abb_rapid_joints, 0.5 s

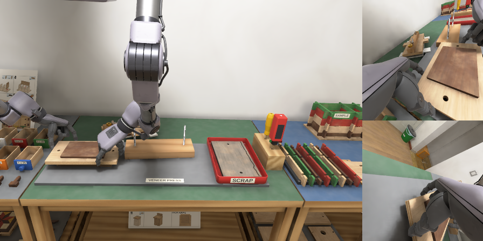R joints -42 -1 81 -132 60 11, 23 -56 898, 30 22 -93, -61 79 -1, 57, tips 16 -4 124, 25 91 126, 5 44 64, -12 42 56, -27 39 52. L joints -32 10 75 -112 47 100, 121 143 896, -29 -23 -93, -74 67 7, 54, tips 13 2 124, 24 -91 126, 5 -44 64, -12 -42 56, -27 -39 52. Torso joints 770. Base. Camera -809 -269 1467, 90 -6 -44, -5 -100 5
T_ROB_R: MoveAbsJ [-41.8,-1.2,80.7,-132.3,60.1,11.3], vmax, fine, tool0;
T_ROB_R: g_MoveTo 56.8;
T_ROB_R: Set_thumb [15.9,-4.0,124.5];
T_ROB_R: Set_index [24.6,91.4,125.8];
T_ROB_R: Set_middle [5.0,44.3,63.7];
T_ROB_R: Set_ring [-11.7,41.9,56.4];
T_ROB_R: Set_little [-27.4,38.8,52.1];
T_ROB_L: MoveAbsJ [-32.5,9.9,75.0,-111.8,46.6,100.3], vmax, fine, tool0;
T_ROB_L: g_MoveTo 54.5;
T_ROB_L: Set_thumb [13.2,2.1,124.5];
T_ROB_L: Set_index [24.5,-90.9,126.1];
T_ROB_L: Set_middle [5.0,-43.8,63.7];
T_ROB_L: Set_ring [-11.6,-41.6,56.4];
T_ROB_L: Set_little [-27.5,-38.9,52.1];
Set_torso [769.5];
Set_base [0.0,0.0,0.0];

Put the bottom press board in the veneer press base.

T_ROB_R: MoveAbsJ [-49.0,3.4,100.8,-132.0,68.8,21.6], vmax, fine, tool0;
T_ROB_R: g_MoveTo 41.6;
T_ROB_R: Set_thumb [14.1,9.4,125.7];
T_ROB_R: Set_index [23.8,82.2,126.9];
T_ROB_R: Set_middle [5.0,44.7,63.2];
T_ROB_R: Set_ring [-11.7,43.2,56.0];
T_ROB_R: Set_little [-27.5,39.9,50.8];
T_ROB_L: MoveAbsJ [-39.1,10.8,96.4,-122.8,52.2,119.1], vmax, fine, tool0;
T_ROB_L: g_MoveTo 39.8;
T_ROB_L: Set_thumb [17.9,-10.3,126.1];
T_ROB_L: Set_index [23.6,-82.7,126.5];
T_ROB_L: Set_middle [5.0,-44.8,63.0];
T_ROB_L: Set_ring [-11.6,-43.5,55.6];
T_ROB_L: Set_little [-27.6,-40.3,50.9];
Set_base [0.0,-0.2,0.0];
